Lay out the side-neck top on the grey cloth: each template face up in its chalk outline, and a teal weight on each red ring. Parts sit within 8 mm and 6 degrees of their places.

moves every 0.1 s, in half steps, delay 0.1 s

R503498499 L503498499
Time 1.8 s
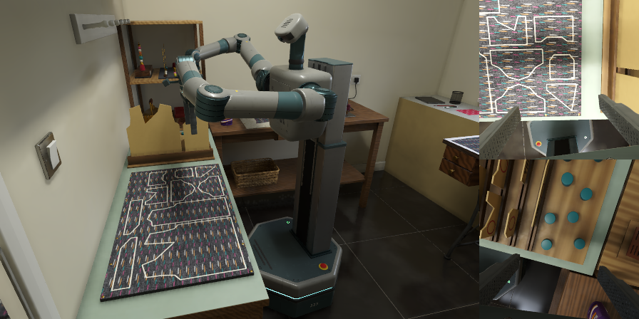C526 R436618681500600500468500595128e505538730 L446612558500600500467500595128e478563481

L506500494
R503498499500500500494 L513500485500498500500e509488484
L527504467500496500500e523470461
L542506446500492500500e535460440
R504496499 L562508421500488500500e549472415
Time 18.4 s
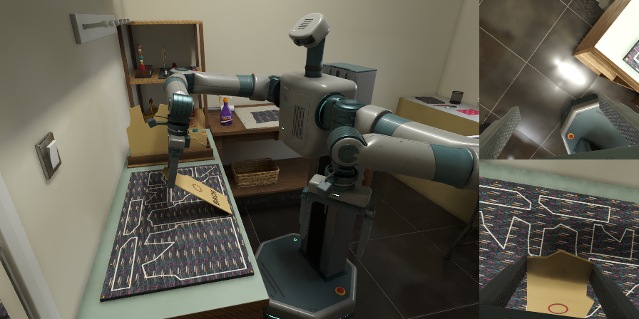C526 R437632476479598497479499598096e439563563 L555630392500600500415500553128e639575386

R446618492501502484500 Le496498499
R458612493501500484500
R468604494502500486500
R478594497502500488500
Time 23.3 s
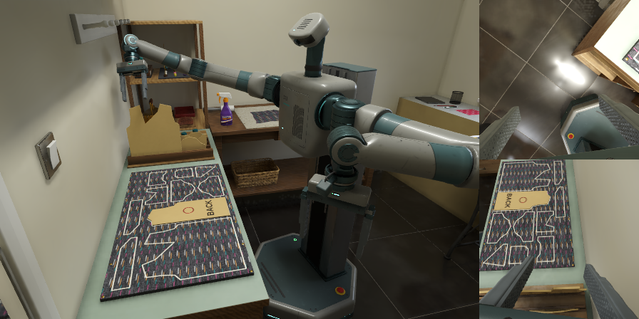C526 R380584584512582444401509493082e448562642 L555630393500600500415500553128e639574386

R480518557482482511500
R487548536489488507500
R494564519
R499564510
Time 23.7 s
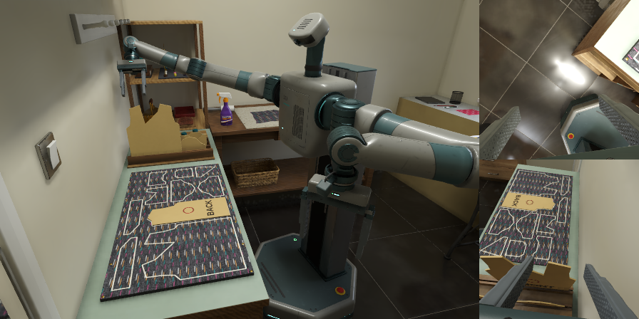C526 R376584594514575435402501480082e447562640 L555630393500600500415500553128e639574386

R503552505
R504536501
R502520501
hold
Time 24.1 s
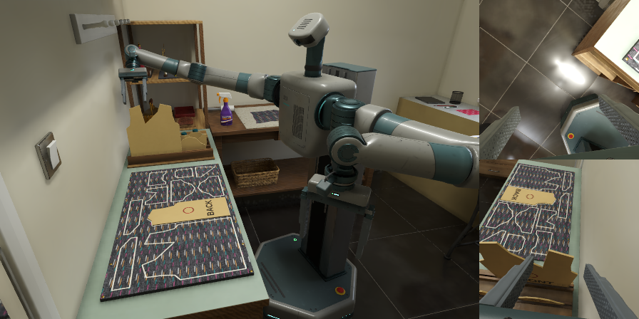C526 R376593596514574435402500479082e448567642 L555630393500600500415500553128e639574386

hold
hold
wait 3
R504498499
hold
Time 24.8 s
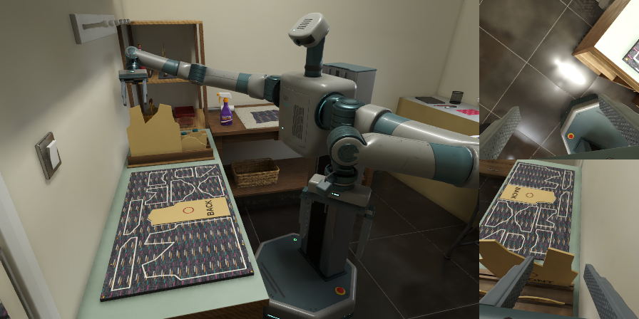C526 R376594596514575435402500479082e448568642 L555630393500600500415500553128e639574386

hold
hold
R504504495
R506514487
R508530473e503516509
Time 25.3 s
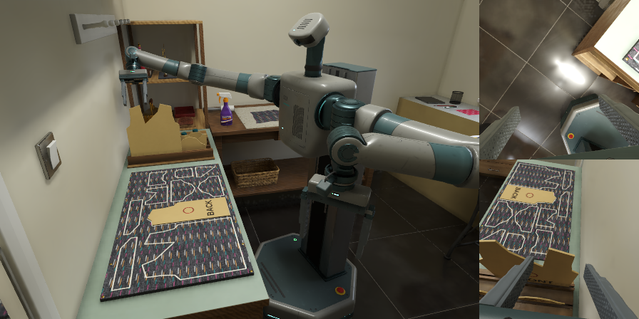C526 R376594595514575435402500479082e448568643 L555630393500600500415500553128e639574386

R512542462
R514548456
R514548456
R511540466
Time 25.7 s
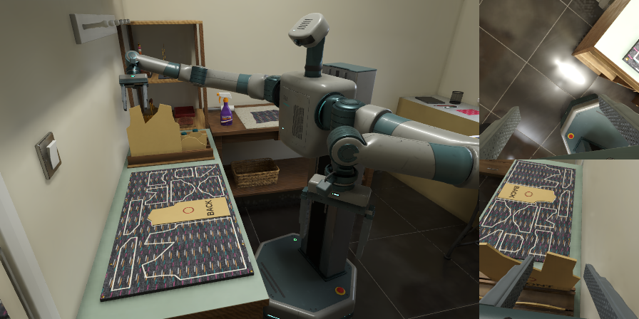C526 R377600590514575435402500479082e449572645 L555630393500600500415500553128e639574386

R508528475
hold
R504506493
hold
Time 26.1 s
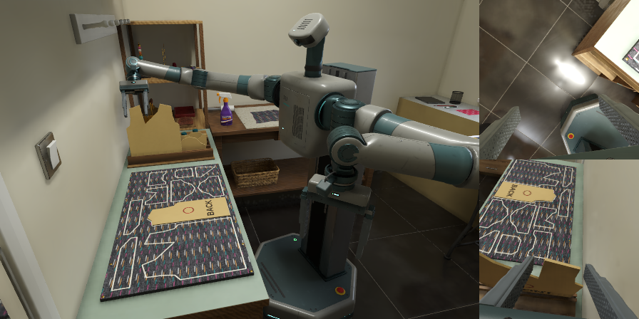C526 R378606586514575435402500479082e450575646 L555630393500600500415500553128e639574386

hold
hold
R502498501498500499460
R502498501498500499460
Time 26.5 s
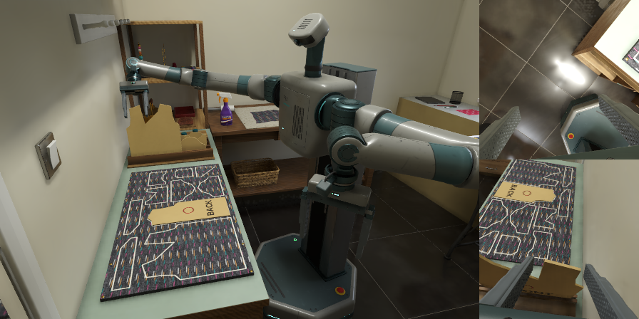C526 R378606585514575435402500479082e450575646 L555630393500600500415500553128e639574386

R502498501500500500460
R502498501500500500490
R502498501500500500490
R502498501500500500490
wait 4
R502482501
R502464501
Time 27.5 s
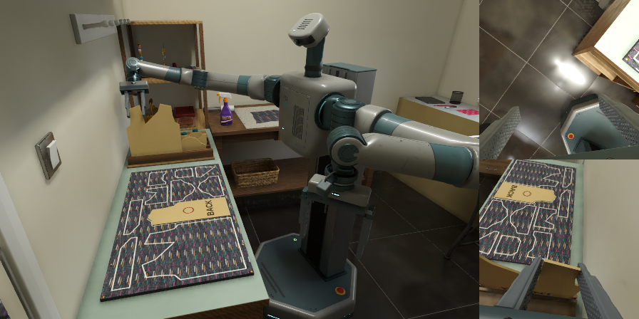C526 R378606585514574434402500479057e450576646 L555630393500600500415500553128e639574386

R502426501
R504396499
R507368498e488432465
R508360494500502500500e488424463
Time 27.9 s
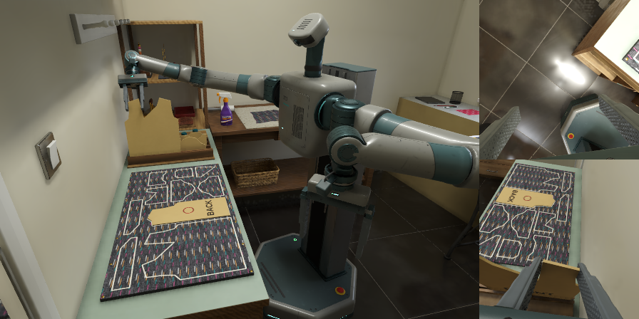C526 R378596585514574435402500479057e449572645 L555630393500600500415500553128e639574386

R515366486500506500500e497430476
R523384474500510500500
R534408458500514500500
R547430443502520501500
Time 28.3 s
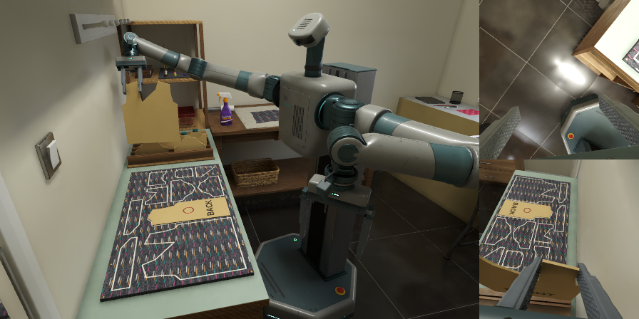C526 R380576582511575434401500483057e448561641 L555630393500600500415500553128e639574386

R559458426503526499500
R571480411503530499500
R583500396501534498500e528516551
R589514387501536498500e526512544
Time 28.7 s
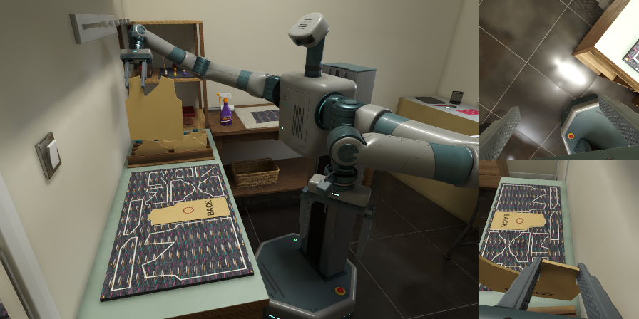C526 R388569571502576435400500497057e452561647 L555630393500600500415500553128e639574386

R595522383501538498500
R600526380501540496500
R600526380501540498500
R602526381501540498500
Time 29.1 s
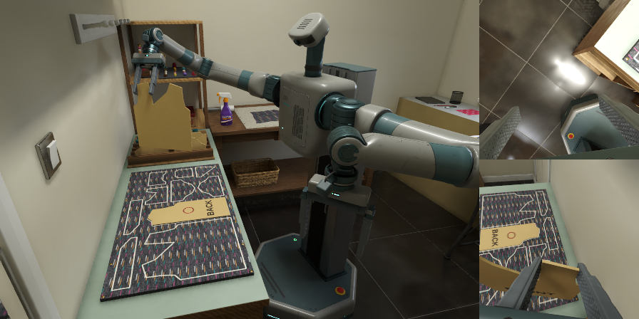C526 R402573553488577437402500518057e455562653 L555630393500600500415500553128e639574386

R601526383501540498500e483476467
R603524385501540498500
R604524386501540498500
R606524388501540498500
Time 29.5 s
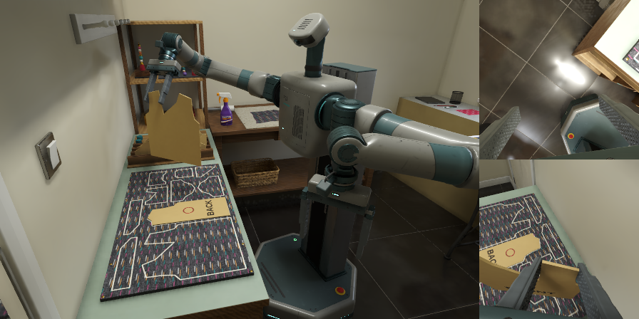C526 R417577534474578442408500540057e454559650 L555630393500600500415500553128e639574386

R606524388499540497500
R604526388499540497500e453442368
R604526388499540497500e456436344
R604524386501540496500e463428321
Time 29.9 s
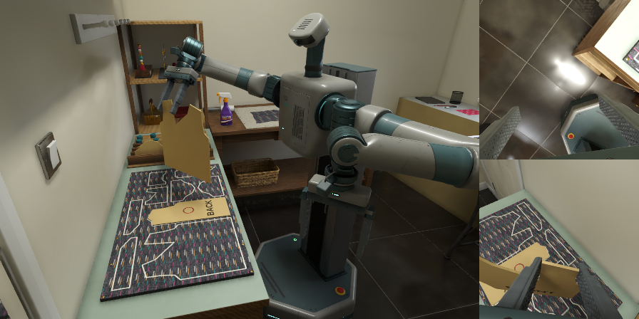C526 R432582516463578450419500559057e447552634 L555630393500600500415500553128e639574386

R606524386501540496500
R608524387501542498500
R612524388499542497500
R614524389498542499500
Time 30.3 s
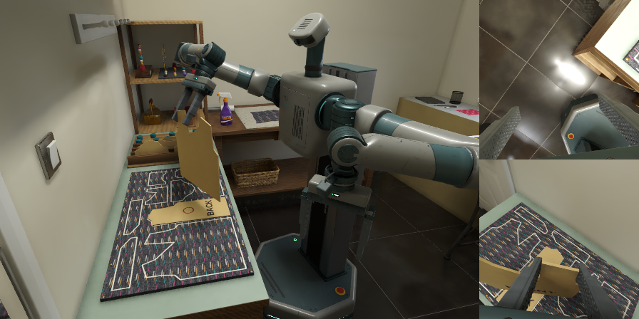C526 R448586498454579460434499575057e442541605 L555630392500600500415500553128e639574386

R614524389498540499500
R614524389498540499500e563458275
R616524389498538499500e581464284
R615522393498538499500e605448304
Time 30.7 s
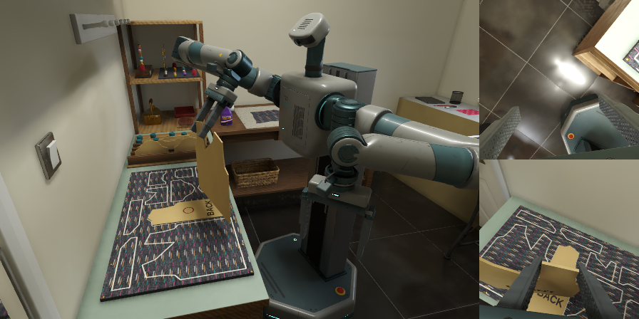C526 R465590480446579471453500588057e447533569 L555630392500600500415500553128e639574386

R605520403498534499500e612454327
R596518413498532499500e606468353
R579516428498526499500e589488381
R564512442498520499500e581488408
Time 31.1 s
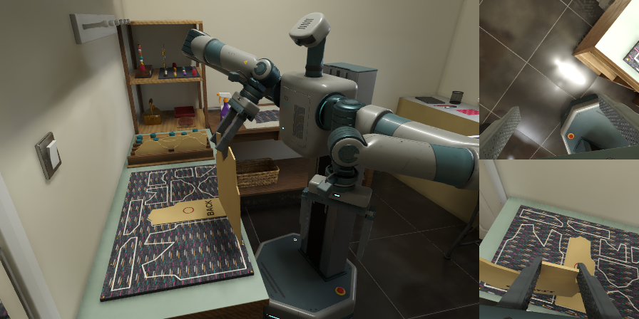C526 R482594464441579483471499596057e463525540 L555630392500600500415500553128e639574386

R547508458498514499500e568482437
R532502472496510499500e554478460
R519500485
hold
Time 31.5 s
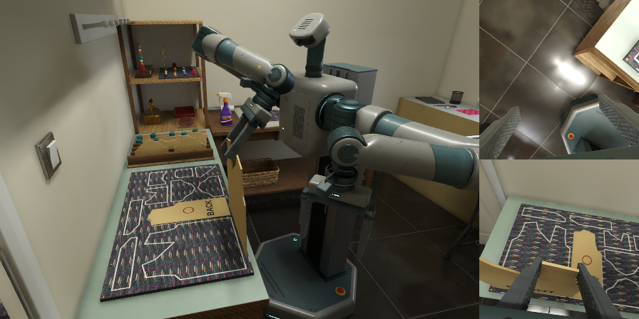C526 R489595457440579487479500598057e474523528 L555630392500600500415500553128e639574386

hold
hold
R501498503499500502500
hold
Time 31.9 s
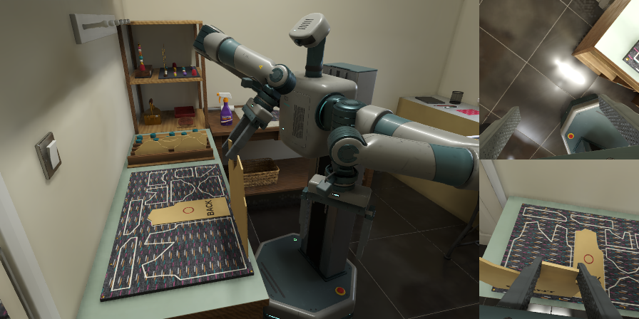C526 R489595456440579487479500598057e475522528 L555630392500600500415500553128e639574386

R505502504497500501500
R509510505496500499500
R511526505495500496500
R512542508493500496500
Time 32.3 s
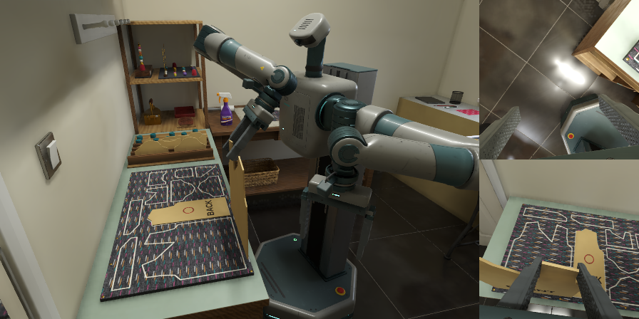C526 R490596456440579487479501598057e476522527 L555630392500600500415500553128e639574386

R512548508
R510542507
R495528503499502497500
R471518497500502494500
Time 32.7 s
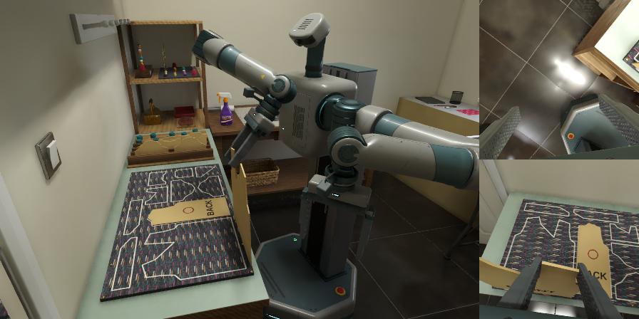C526 R491604457441579485479504598057e474525526 L555630392500600500415500553128e639574386

R444512491501502490500
R421512486502500486500
R405520483503500482500e445538537
R393528480504502480500e442546539
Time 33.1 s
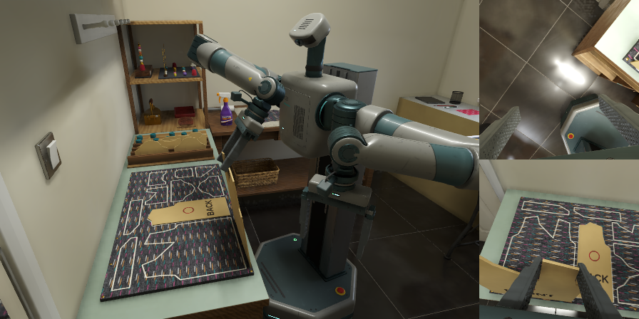C526 R483606455446583486480504598057e469529529 L555630393500600500415500553128e639574386

R385540479505502478500e443556535
R379550477505502478500e445568529
R377564477503502476500e449578524
R377576477504502474500e456584514
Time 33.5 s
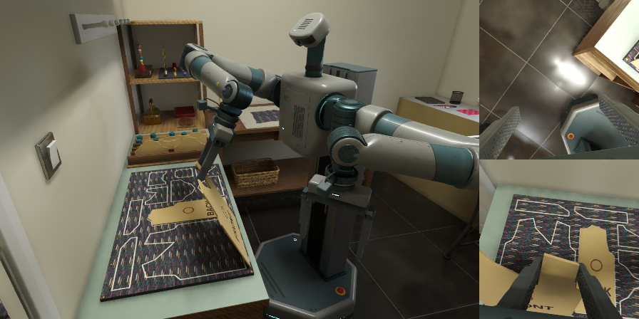C526 R465612452457589489481503598057e460537535 L555630392500600500415500553128e639574386

R381590478504502474500
R387600480506502475500
R397608483505502476500
R409616484505500476500
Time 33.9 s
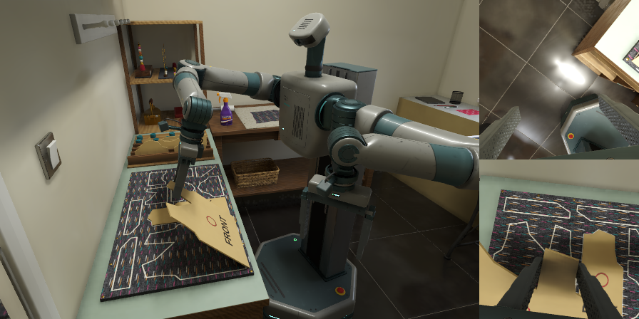C526 R447627448471595493483502598057e453550537 L555630392500600500415500553128e639574386

R422618488505500476500
R436620491505500476500
R450616493505502478500e518592462
R462610494504502480500
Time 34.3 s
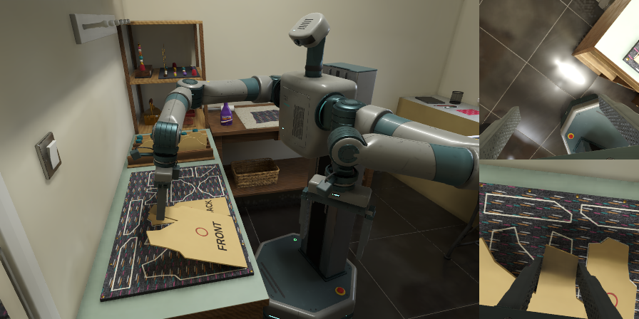C526 R434645445484599496483501599057e452567533 L555630392500600500415500553128e639574386

R474598496503502484500
R482586498502500486500
R489570501502500488500
R493552502
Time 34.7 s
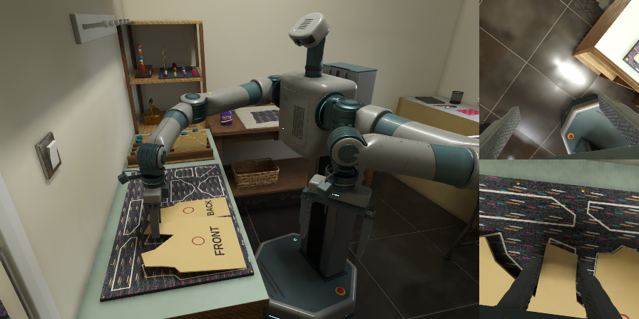C526 R430661444494600499484500599056e455580528 L555630392500600500415500553128e639574386

R497532501501500496500
R499516502501500498500
R499506502500500500517
R501500503
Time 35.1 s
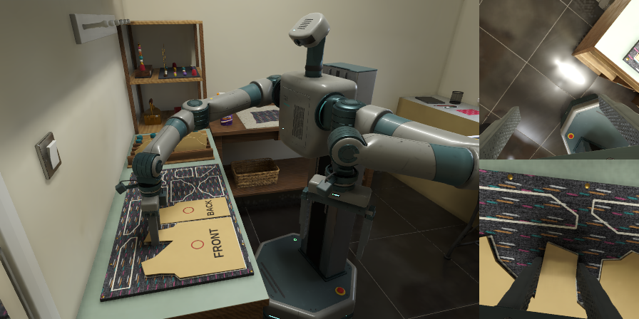C526 R429667444497600499483500599056e458585525 L555630392500600500415500553128e639574386

hold
hold
R501494503
R501486503
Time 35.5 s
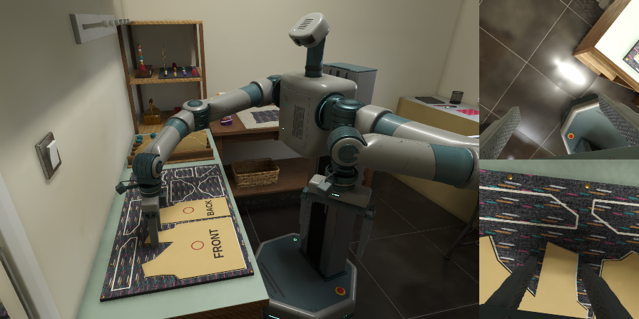C526 R429667444497600499484500599073e458586525 L555630392500600500415500553128e639574386

R501474503
R501462503
R501458504
R503464505
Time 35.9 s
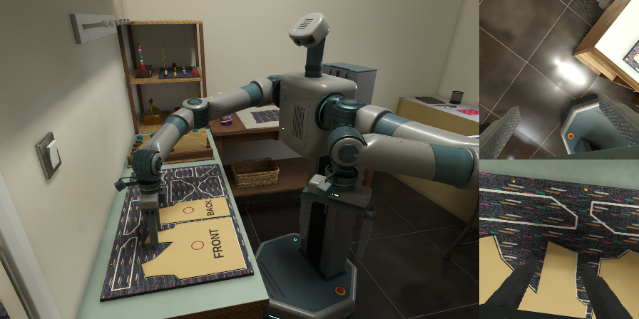C526 R429663444497600499484500599073e458584525 L555630392500600500415500553128e639574386

R503474505
R501484503
hold
hold
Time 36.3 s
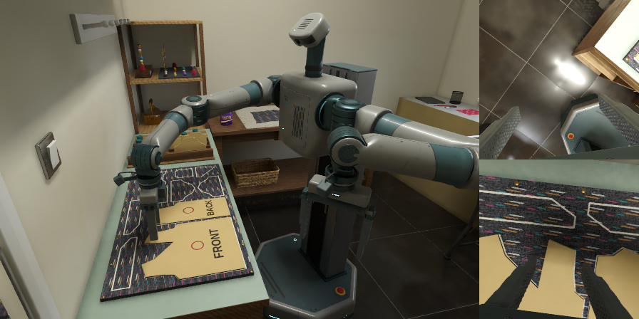C526 R429660444497600499484500599073e457581526 L555630392500600500415500553128e639574386

hold
hold
hold
R501496504
R500496506
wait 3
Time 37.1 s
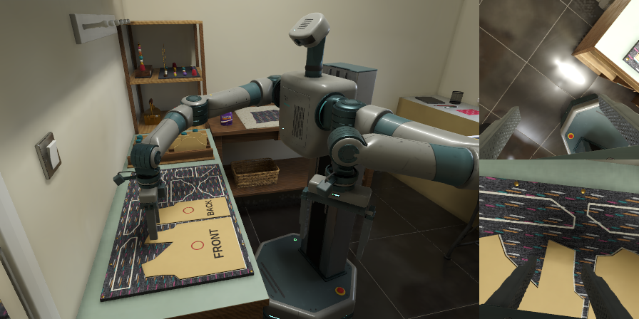C526 R429659444497600499484500599073e457581526 L555630392500600500415500553128e639574386

hold
R502496515500494500500
R501494530500486500500
R500490561500470500500e455480564
R503486591502452501500
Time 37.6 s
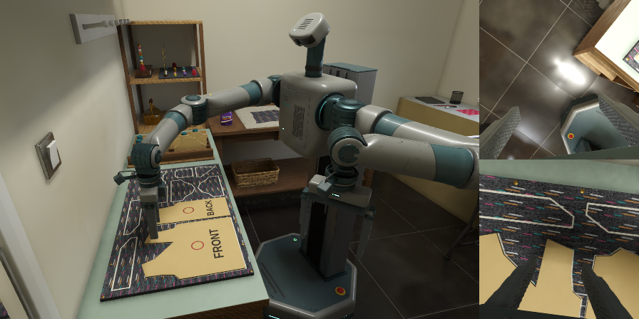C526 R429659446497600499481500598073e455581528 L555630392500600500415500553128e639574386

R504480629503434499500
R505478659503418499460
R505474680503406499460
R505474692504398499460e439474684
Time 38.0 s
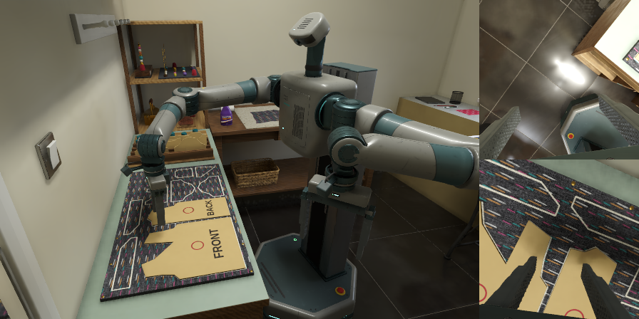C526 R429657462496600499453499588072e444576547 L555630392500600500415500553128e639574386

R508472697504396499488e453472684
R507472699505394497500e468472685
R507472699505394497500e481478689
R506472699505394497500e495482687
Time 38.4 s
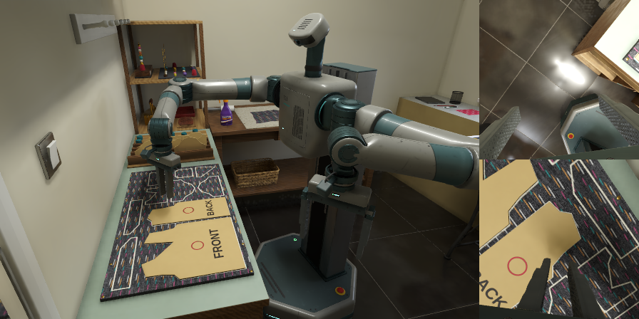C526 R430653491497600499414498551029e436572577 L555630392500600500415500553128e639574386

R507474699505396497500e508486691
R506472699504396499500e522484687
R506472699504394499500e534488687
R506472699504394499500e549488687
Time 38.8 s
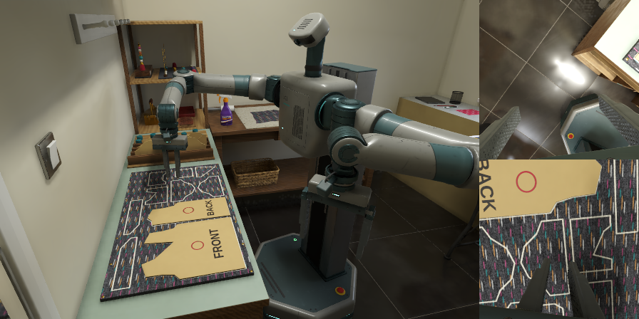C526 R430649521498600499400498497029e436569607 L555630393500600500415500553128e639574386

R506474699504394499500
R506474699504394499500
R506474699505394497500
R506472699503396499500
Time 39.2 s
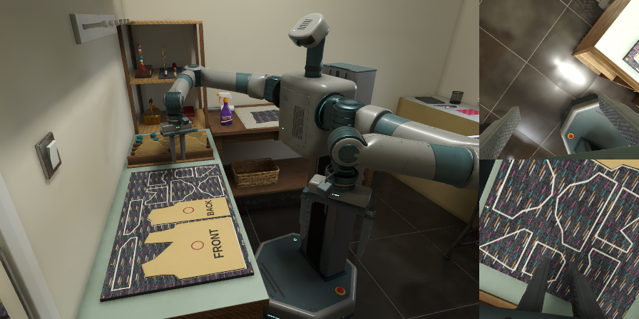C526 R431645552498600499417498444029e445568636 L555630392500600500415500553128e639575386

R506474699503396499500e613510663
R506474697503396499500e621514650
R507474688503400499500e621512630
R507476674503406499500
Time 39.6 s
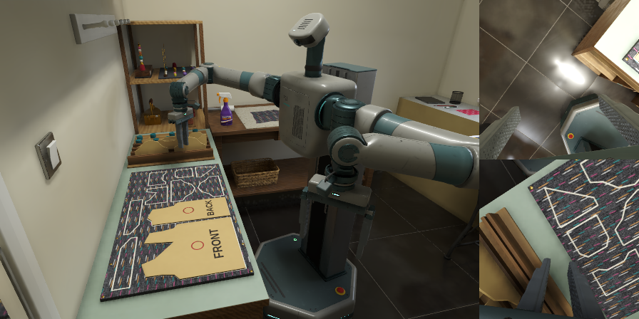C526 R432641582499600499460499408029e462570662 L555630393500600500415500553128e639574386

R506480650503418499500
R506484623503432499500
R505488592503450499500
R504492562502466501500
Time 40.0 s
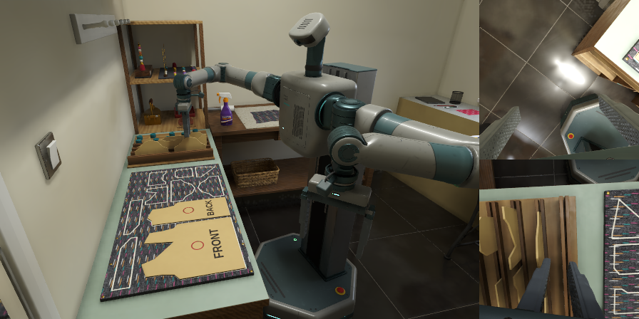C526 R433638607500600499505499400029e479572678 L555630393500600500415500553128e639574386

R503494537502480501500
hold
hold
hold
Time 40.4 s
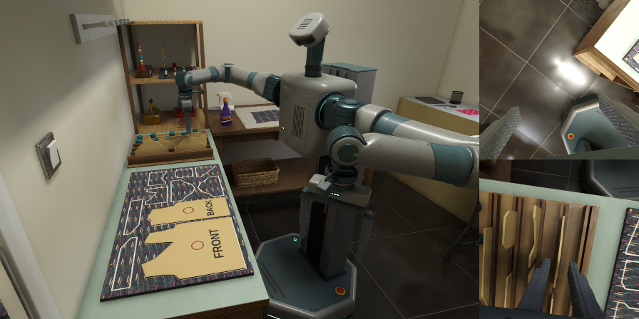C526 R433637615500600500520500402029e485574682 L555630393500600500415500553128e639574386

hold
hold
hold
R501500498
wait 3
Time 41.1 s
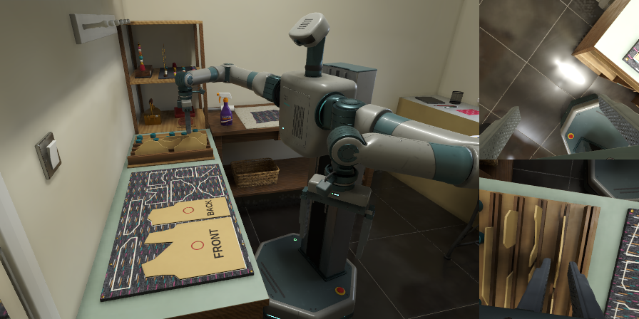C526 R433637615500600500520500402029e484574682 L555630393500600500415500553128e639574386

hold
R502508501
R502520501
R502542501
R502562501
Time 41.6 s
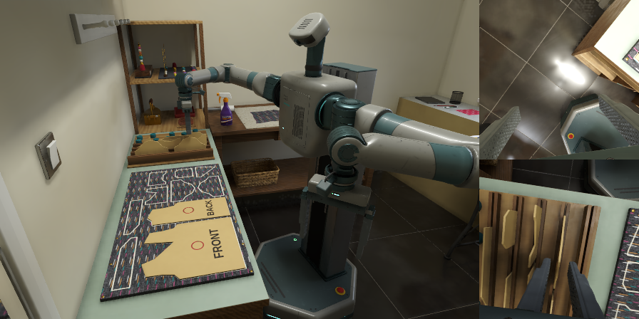C526 R433639614500600500520500402029e484574682 L555630393500600500415500553128e639574386

R502580501
R502588501
R502584501
R502576501
